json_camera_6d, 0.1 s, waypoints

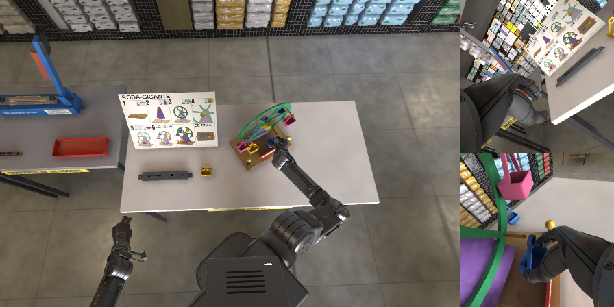R 217 -58 1260, -50 -29 82, 86 -25 44, 47, tips 13 8 104, 20 67 105, 5 67 105, -9 36 47, -18 35 43. L -410 294 1027, -18 2 98, 14 99 1, 28, tips 13 -19 104, 20 -59 105, 5 -60 105, -8 -34 55, -18 -32 50. Base. Camera 1228, 1 -36 -93
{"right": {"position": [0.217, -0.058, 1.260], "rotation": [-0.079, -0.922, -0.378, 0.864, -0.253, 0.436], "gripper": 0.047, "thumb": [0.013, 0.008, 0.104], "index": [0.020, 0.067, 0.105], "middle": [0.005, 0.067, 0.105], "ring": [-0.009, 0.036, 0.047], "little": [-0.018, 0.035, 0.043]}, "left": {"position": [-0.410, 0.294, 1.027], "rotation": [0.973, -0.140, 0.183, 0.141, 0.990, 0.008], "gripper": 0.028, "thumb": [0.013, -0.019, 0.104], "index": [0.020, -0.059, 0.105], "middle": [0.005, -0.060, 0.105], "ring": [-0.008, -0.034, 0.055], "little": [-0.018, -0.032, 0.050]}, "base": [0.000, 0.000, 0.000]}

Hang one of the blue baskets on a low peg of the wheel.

{"right": {"position": [0.226, -0.063, 1.271], "rotation": [-0.080, -0.922, -0.379, 0.865, -0.253, 0.432], "gripper": 0.032, "thumb": [0.014, 0.020, 0.104], "index": [0.020, 0.060, 0.105], "middle": [0.005, 0.060, 0.104], "ring": [-0.009, 0.035, 0.048], "little": [-0.018, 0.034, 0.043]}, "left": {"position": [-0.410, 0.295, 1.027], "rotation": [0.973, -0.140, 0.184, 0.141, 0.990, 0.008], "gripper": 0.027, "thumb": [0.013, -0.019, 0.104], "index": [0.020, -0.059, 0.105], "middle": [0.005, -0.060, 0.105], "ring": [-0.009, -0.033, 0.054], "little": [-0.018, -0.032, 0.049]}, "base": [0.000, 0.000, 0.000]}
